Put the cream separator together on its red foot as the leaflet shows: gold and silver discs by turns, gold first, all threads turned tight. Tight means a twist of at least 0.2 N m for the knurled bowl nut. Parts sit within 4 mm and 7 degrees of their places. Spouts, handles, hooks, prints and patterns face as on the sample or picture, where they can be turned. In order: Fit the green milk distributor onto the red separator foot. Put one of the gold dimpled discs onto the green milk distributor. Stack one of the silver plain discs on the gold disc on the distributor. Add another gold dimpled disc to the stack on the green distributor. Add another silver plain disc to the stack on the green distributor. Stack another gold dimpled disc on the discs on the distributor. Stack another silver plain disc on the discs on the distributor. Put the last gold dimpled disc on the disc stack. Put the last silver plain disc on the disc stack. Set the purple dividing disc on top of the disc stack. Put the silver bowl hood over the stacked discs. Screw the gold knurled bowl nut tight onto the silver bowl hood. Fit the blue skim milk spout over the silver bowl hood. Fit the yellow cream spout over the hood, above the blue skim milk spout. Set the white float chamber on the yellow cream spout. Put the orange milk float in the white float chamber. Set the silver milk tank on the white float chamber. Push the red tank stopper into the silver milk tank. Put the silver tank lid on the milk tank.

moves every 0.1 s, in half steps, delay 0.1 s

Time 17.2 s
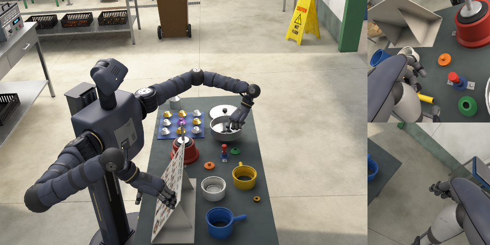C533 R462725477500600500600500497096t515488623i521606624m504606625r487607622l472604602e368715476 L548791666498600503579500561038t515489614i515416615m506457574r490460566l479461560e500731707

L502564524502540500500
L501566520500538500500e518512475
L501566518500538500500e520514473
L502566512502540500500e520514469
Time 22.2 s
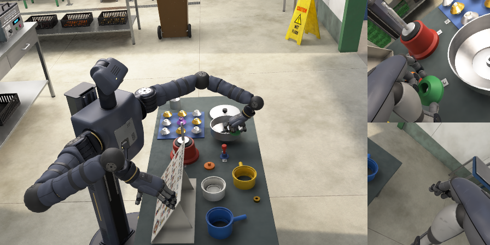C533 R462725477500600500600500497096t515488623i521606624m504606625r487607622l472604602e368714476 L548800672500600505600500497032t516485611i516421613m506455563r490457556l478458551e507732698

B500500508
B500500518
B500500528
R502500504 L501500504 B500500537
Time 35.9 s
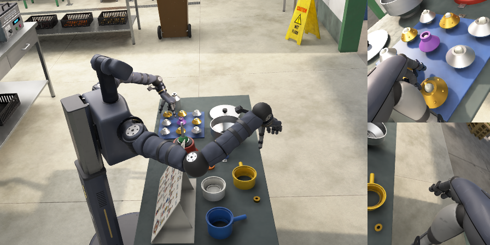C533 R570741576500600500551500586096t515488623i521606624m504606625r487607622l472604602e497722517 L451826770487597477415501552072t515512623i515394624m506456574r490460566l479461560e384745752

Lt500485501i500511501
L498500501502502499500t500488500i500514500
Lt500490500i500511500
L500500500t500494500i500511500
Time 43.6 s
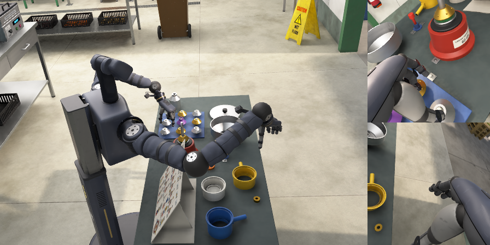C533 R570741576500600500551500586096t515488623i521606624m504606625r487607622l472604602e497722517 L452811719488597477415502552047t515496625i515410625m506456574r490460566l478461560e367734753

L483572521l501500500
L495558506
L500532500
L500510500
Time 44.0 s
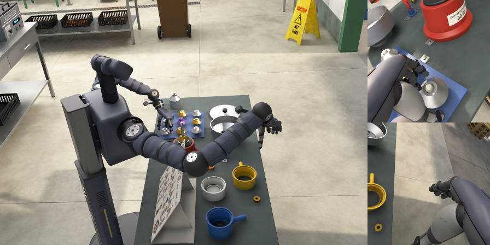C533 R570741576500600500551500586096t515488623i521606624m504606625r487607622l472604602e497722517 L449826723487597477415501552047t515496625i515410625m506456574r491460566l479461560e368739752

hold
hold
Lt500498500i500504500
L503500500500498500500t500492500i500505500
Lt500497500
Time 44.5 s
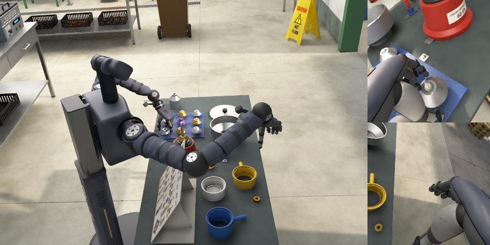C533 R570741576500600500551500586096t515488623i521606624m504606625r487607622l472604602e497722517 L449826723488597477415501552046t515495625i515412625m506456574r491460566l479461560e368739752

L500500500500502500500t500498500i500505500
Lt500498500
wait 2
Lt500500499i500503500
Lt500498500i500505500m500500498r500500497l500500498
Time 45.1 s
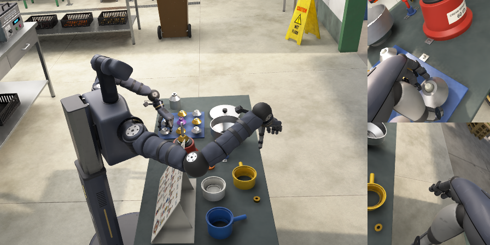C533 R570741576500600500551500586096t515488623i521606624m504606625r487607622l472604602e497722517 L449826723488597477415501552039t515490625i515417625m506456574r491460566l479461560e369739752

L500498500i501506500m500500497
L500488500t501495500m500500497l500500497
L500478500m500500497r499500497
Ll500499498
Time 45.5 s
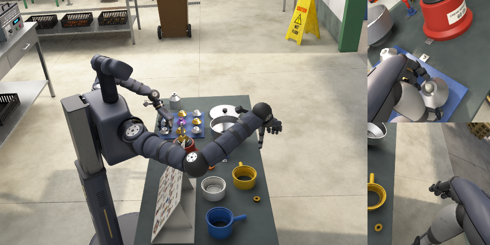C533 R570741576500600500551500586096t515488623i521606624m504606625r487607622l472604602e497722517 L449824723488597477415501552038t515491625i515419626m506456571r491460563l479461557e368738752

L499494498t500496500m500500498r500499498
Ll500499499
hold
L501494502
L501472502
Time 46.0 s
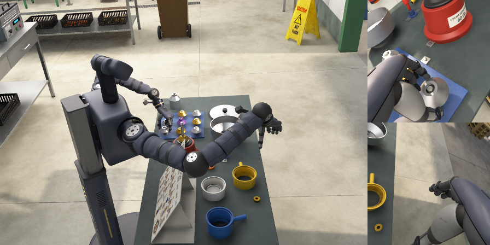C533 R570741576500600500551500586096t515488623i521606624m504606625r487607622l472604602e497722517 L449823723488597477415501552038t515491625i515419626m506456568r490459561l478460555e367738752

L502444499
L503420490
L510406480e482470499
L521406464
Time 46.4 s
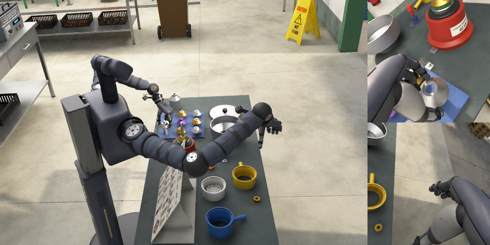C533 R570741576500600500551500586096t515488623i521606624m504606625r487607622l472604602e497722517 L449812722488597478415501552038t515491625i515419626m506456568r490459561l478460555e364735752

L530412447
L534418439
R500500500 L536420438
L536422435
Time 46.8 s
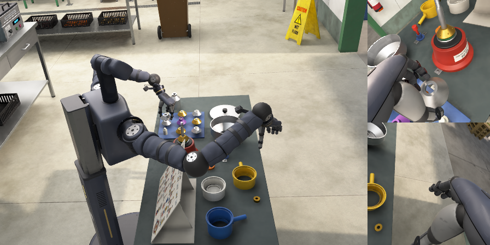C533 R570741576500600500551500586096t515488623i521606624m504606625r487607622l472604602e497722517 L456791711488597478415501552038t515491625i515419626m506456568r490459561l478460555e368729753

L538426431e554466504
L540436424
L545446418
L549458412
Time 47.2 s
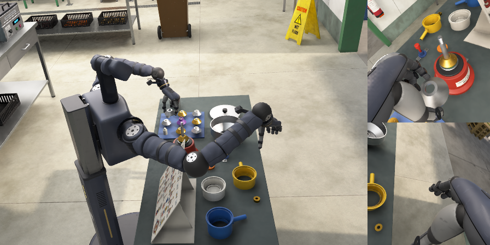C533 R570741576500600500551500586096t515488623i521606624m504606625r487607622l472604602e497722517 L463778698487597478415501552038t515491625i515419626m506456568r490459561l478460555e377724753

L551472411
L551486411e595466483
L547500416e593472477
L532526443e565492483
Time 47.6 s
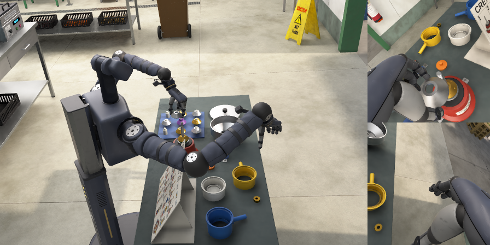C533 R570741576500600500551500586096t515488623i521606624m504606625r487607622l472604602e497722517 L475771676487597478415501553038t515491625i515419626m506456568r490459561l478460555e402716750

L515546473e534510492
L504534495
hold
hold
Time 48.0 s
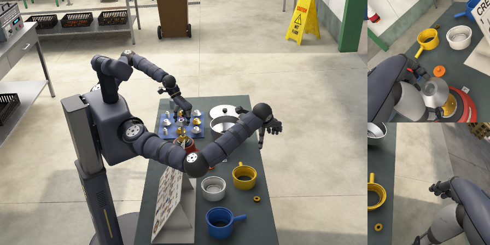C533 R570741576500600500551500586096t515488623i521606624m504606625r487607622l472604602e497722517 L478778671487597478415501552038t515491625i515419626m506456568r490459561l478460555e407717748

hold
L500518497
L502538499
L502556499
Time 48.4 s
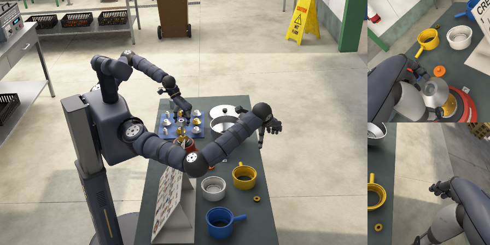C533 R570741576500600500551500586096t515488623i521606624m504606625r487607622l472604602e497722517 L478780670487597478415501552038t515491625i515419626m506456568r490459561l478460555e408719748

L500564500
L500566500
L500562500e515526496
L500552500500500500500e512522496
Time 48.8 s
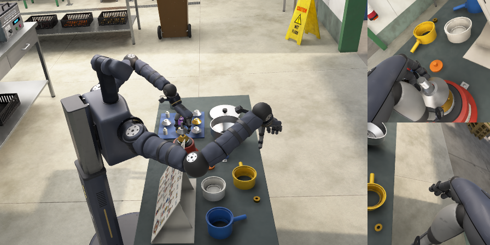C533 R570741576500600500551500586096t515488623i521606624m504606625r487607622l472604602e497722517 L479792670487597477415501552038t515491625i515419626m506456568r490459561l478460555e409724748

Re499498498 L498542501e508518497
L498522501
L500506500
hold
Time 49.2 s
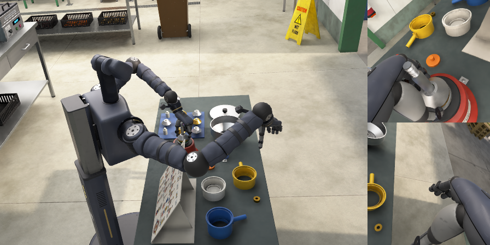C533 R570741576500600500551500586096t515488623i521606624m504606625r487607622l472604602e497722517 L479800670487597477415501553038t515491625i515419626m506456568r490459561l478460555e411728748

hold
L500498500500498500500t501497500i500503500
Lt500499500i500501500
Lt500501500i500499500
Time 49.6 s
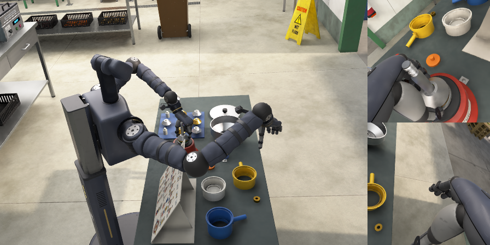C533 R570741576500600500551500586096t515488623i521606624m504606625r487607622l472604602e497722517 L479801670487597477415501552038t515491625i515419626m506456568r490459561l478460555e411728748

L502496503500502500500t500502500i500498500
L513480520t500504500i500497500
L521464541t500505500i500496500
L518476569t500503500i500493500m500500503r500500502l500500502
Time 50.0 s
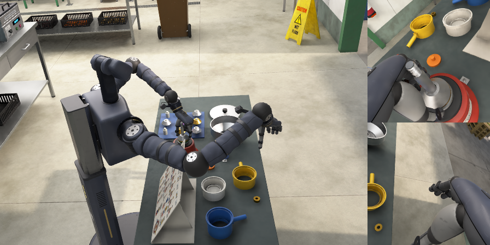C533 R570741576500600500551500586096t515488623i521606624m504606625r487607622l472604602e497722517 L480799672487597477415501552041t515493625i515417626m506456568r490459561l478460555e411727748

L507502592i500495500m500500504l500501503
L493528600m500500504
L481540597m500500503r500500502l501501502e447528513
L474546595e447528510
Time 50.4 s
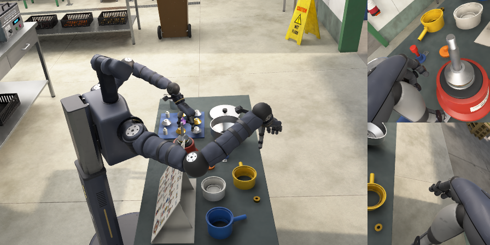C533 R570741576500600500551500586096t515488623i521606624m504606625r487607622l472604602e497722517 L482798690487597477415501552047t515496625i515411626m506456572r490459563l478460558e401731751

L473548593r500500502e450526508
L472550592l500500501
L475552589r500501501
L478562577
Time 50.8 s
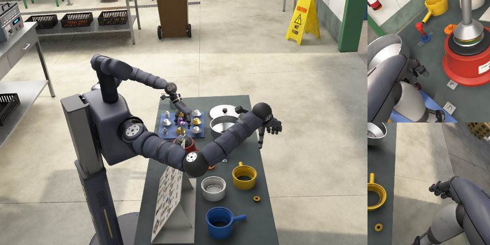C533 R570741576500600500551500586096t515488623i521606624m504606625r487607622l472604602e497722517 L476808710487596477415501552047t515496625i515411626m506456574r491459565l479461559e390737753

L485566557
L492562529
L497554510
L500532500
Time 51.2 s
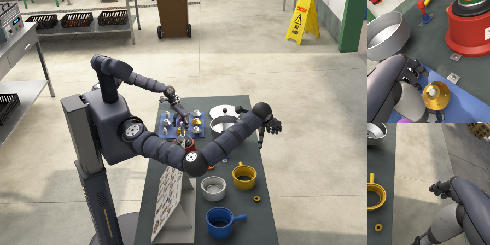C533 R570741576500600500551500586096t515488623i521606624m504606625r487607622l472604602e497722517 L472823722487596477415501552047t515496625i515411626m506456574r491460566l479461560e388745752

hold
hold
hold
L500498500500498500500t500496500i500504500
Le501492502
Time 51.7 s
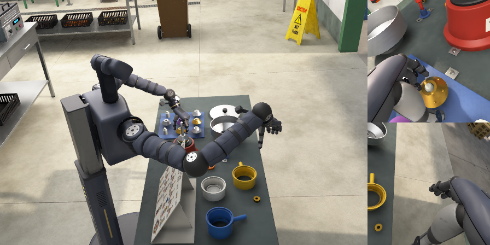C533 R570741576500600500551500586096t515488623i521606624m504606625r487607622l472604602e497722517 L472826722487597477415501552047t515496625i515411626m506456574r491460566l479461560e389746752

Lt500496500
Lt500496500i500504500
L500500500500502500500i500504500
Lt500496500
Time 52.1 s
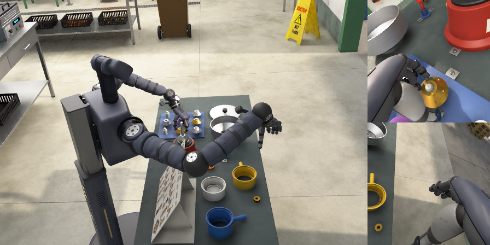C533 R570741576500600500551500586096t515488623i521606624m504606625r487607622l472604602e497722517 L472826722487597477414501552041t515491625i515415626m506456574r491460566l479461560e389745752

Li500503500l500500499
L500498500t500497500i500503500m500500497r499499498l500500498
L499488498t500496500i500504500r500500497l500500497
L499480498m500500497r500500497
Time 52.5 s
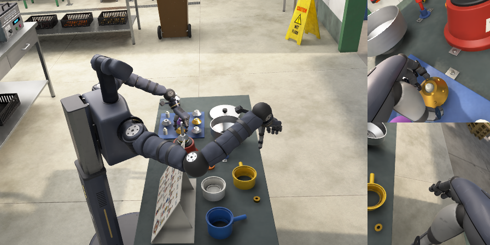C533 R570741576500600500551500586096t515488623i521606624m504606625r487607622l472604602e497722517 L472826722487597477415501552038t515490625i515417626m506456573r490460565l479461559e389745752

L498484501m500500497r500500497l501499498
Li500504500
Lr500499499l500499499
Lr500499499l500500499
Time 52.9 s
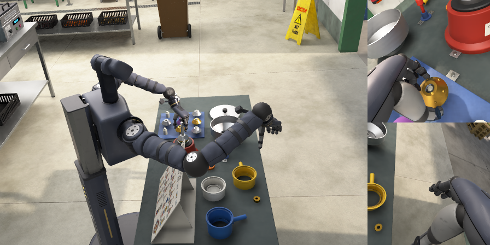C533 R570741576500600500551500586096t515488623i521606624m504606625r487607622l472604602e497722517 L472823722487597477415501552037t515489625i515418626m506456569r490459561l479460556e388744752

L502496499
L500474500
L500448497
L501426494
L501412484e484458505
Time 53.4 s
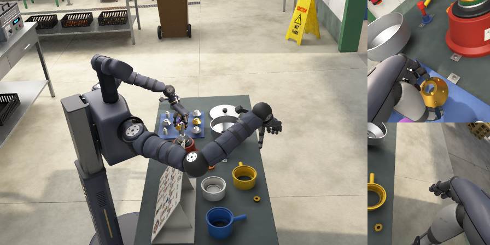C533 R570741576500600500551500586096t515488623i521606624m504606625r487607622l472604602e497722517 L472818722487597477415501552037t515489625i515418626m506456569r490459561l479460555e387742753

L503408468e488456504
L505412454e497462502
L506418442e501468502
L508420438e507468500
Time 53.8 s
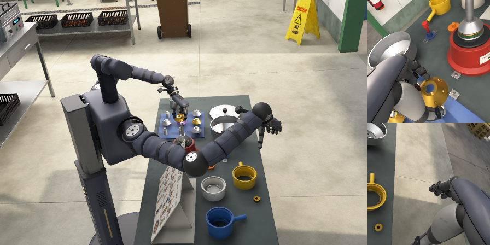C533 R570741576500600500551500586096t515488623i521606624m504606625r487607622l472604602e497722517 L473799716487597477415501552037t515489625i515418626m506456569r490459561l479460555e384733754

L508422434e514468499
L506424432e520466497
L507432427e525466496
L509442420e534468495
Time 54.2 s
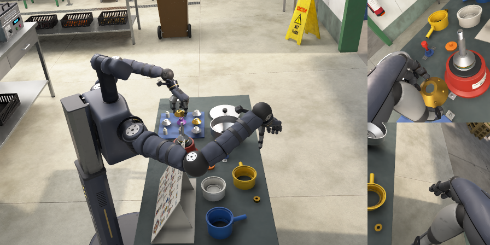C533 R570741576500600500551500586096t515488623i521606624m504606625r487607622l472604602e497722517 L475780700487597478415501552037t515489625i515418626m506456569r490459561l479460555e389724753

L511454412e544468492
L511468406e552466488
L511486406
L509502413
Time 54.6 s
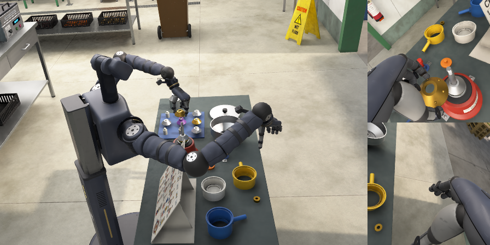C533 R570741576500600500551500586096t515488623i521606624m504606625r487607622l472604602e497722517 L477772684487597478415501552037t515489625i515418626m506456569r490459561l479460555e397719751

L506524442
L502542476
L498532494
L497512500
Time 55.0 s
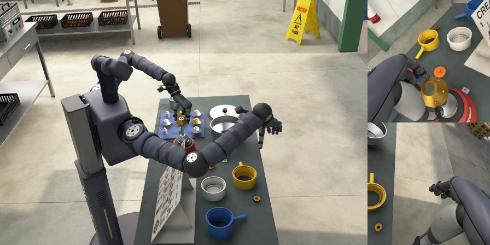C533 R570741576500600500551500586096t515488623i521606624m504606625r487607622l472604602e497722517 L478776671487597478415501552037t515489625i515418626m506456569r490459561l479460555e406718749

hold
hold
L503516500498500501500
L503536500497500502500
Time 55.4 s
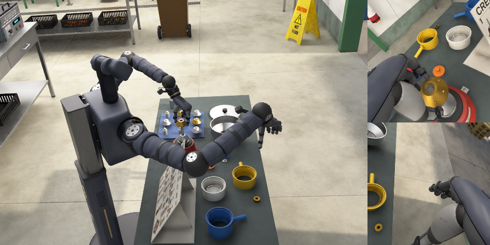C533 R570741576500600500551500586096t515488623i521606624m504606625r487607622l472604602e497722517 L478778670487597477415501552037t515489625i515418626m506456569r490459561l479460555e406718749

L502552499e513518498
L500558500
L500560500
L500560500
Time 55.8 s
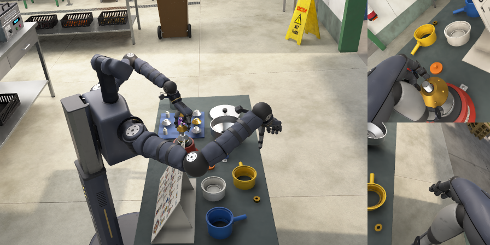C533 R570741576500600500551500586096t515488623i521606624m504606625r487607622l472604602e497722517 L478787670486596476415501553037t515490625i515418626m506456569r490459561l479460555e409722749

L500550500
L500538500
L500520500
hold
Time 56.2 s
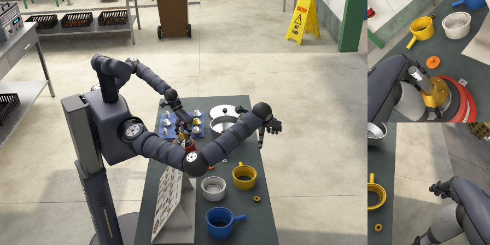C533 R570741576500600500551500586096t515488623i521606624m504606625r487607622l472604602e497722517 L478798670486596476415501553037t515490625i515418626m506456569r490459561l479460555e410728748

hold
L501500502501498502500t500497500i500503500
Lt500499500i500501500
L500500500t500501500i500499500
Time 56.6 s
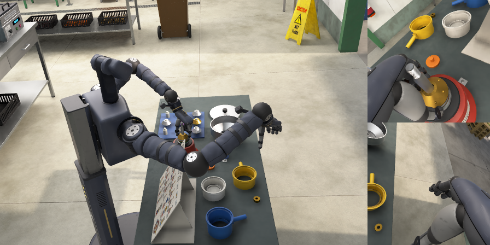C533 R570741576500600500551500586096t515488623i521606624m504606625r487607622l472604602e497722517 L478799670486596476415500552037t515490625i515418626m506456569r490459561l479460555e411729748

L500496503t500502500i500498500
L509480518500502500500t500503500i500496500
L519464538t500505500i500495500
L514472565i500495500m500500503r500500502l500500502e464494512
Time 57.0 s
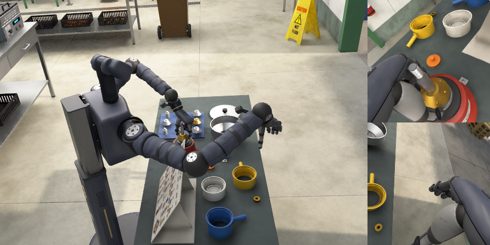C533 R570741576500600500551500586096t515488623i521606624m504606625r487607622l472604602e497722517 L479798672485596476415500552041t515492625i515416626m506456569r490459561l479460555e410728749

L500490586m500500504r500501503l500501503e449504516
L481510595m500500504r500501504e432518519
L465522592500500497500m500500503l500501502e426522519
L455530590r500500502l500500502e422520514
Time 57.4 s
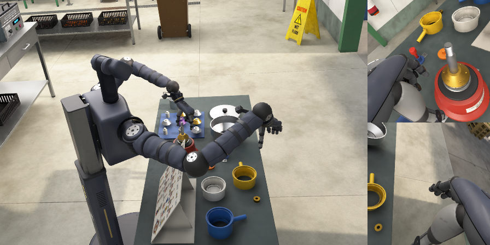C533 R570741576500600500551500586096t515488623i521606624m504606625r487607622l472604602e497722517 L480795688486596476415500552047t515496625i515411626m506456572r490460564l478461558e400729752

L457528588
L455532587r500500501
L455530587
L453530586
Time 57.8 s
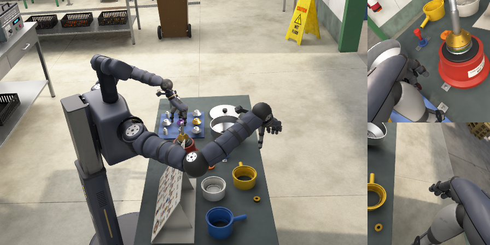C533 R570741576500600500551500586096t515488623i521606624m504606625r487607622l472604602e497722517 L470801707487596476415501552047t515496625i515411626m506456574r490460565l478461559e384733754

L453530586
L455530587502500499500e458502497
L455530587
L457532586
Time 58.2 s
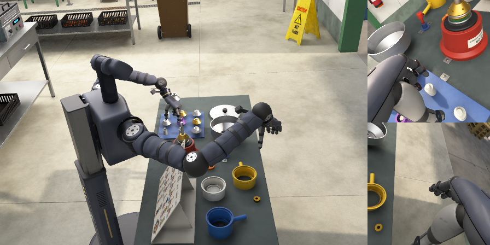C533 R570741576500600500551500586096t515488623i521606624m504606625r487607622l472604602e497722517 L460808726487596476415501552047t515496625i515411626m506456574r490460566l478461560e373736753

L457538583
L465548569
L473558551
L487558525
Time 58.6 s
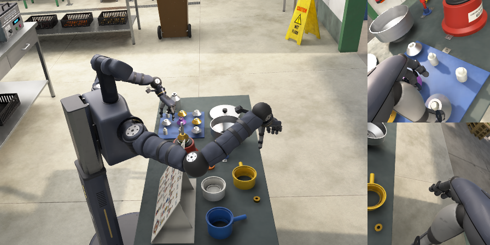C533 R570741576500600500551500586096t515488623i521606624m504606625r487607622l472604602e497722517 L451816743487596477415502552047t515496625i515411626m506456574r490460566l478461560e369739753

L496548508
L500528500
hold
L500500500502500499500
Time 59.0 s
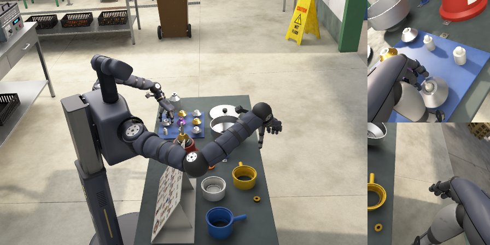C533 R570741576500600500551500586096t515488623i521606624m504606625r487607622l472604602e497722517 L450826747487596477415501552047t515496625i515411626m506456574r490460566l478461560e371743752

hold
Lt500497500i500502500
L500500500500498500500t500496500i500503500
hold
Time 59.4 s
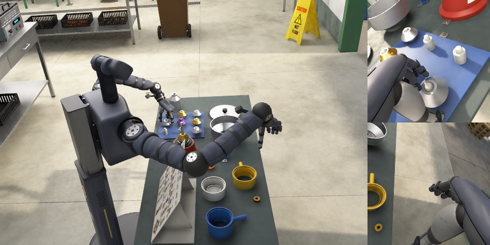C533 R570741576500600500551500586096t515488623i521606624m504606625r487607622l472604602e497722517 L450826747488597477415502552045t515495625i515412626m506456574r490460566l478461560e371742752

L500498500t500496500i500503500
Li500503500
L500500500500502500500t500497500i500503500
Lt500497500i500503500
